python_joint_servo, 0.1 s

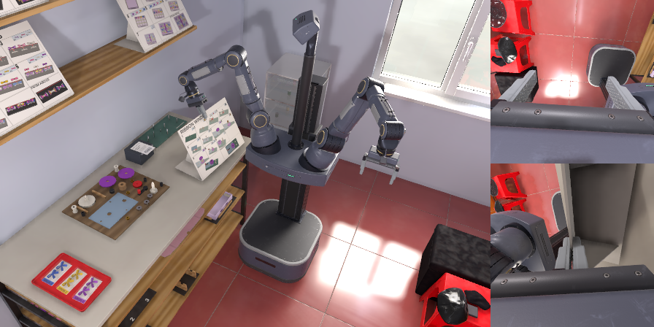R joints 51 4 -29 98 6 87 -76, 139 -485 260, 4 50 -87, -7 -86 -50, 3. L joints 28 1 2 79 -18 91 -28, 342 464 407, 0 0 -100, 0 -100 0, 110. Torso joints 536. Base. Camera 1660 501 1441, -69 -33 -64, -46 89 4
right.servo_j([0.890, 0.071, -0.498, 1.715, 0.106, 1.522, -1.330])
right.gripper.move(0.003)
left.servo_j([0.488, 0.016, 0.040, 1.374, -0.316, 1.595, -0.481])
left.gripper.move(0.110)
torso.move(0.536)
base.move(0.000, 0.000, 0.000)

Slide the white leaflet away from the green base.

right.servo_j([0.896, 0.046, -0.504, 1.760, 0.093, 1.508, -1.341])
right.gripper.move(0.000)
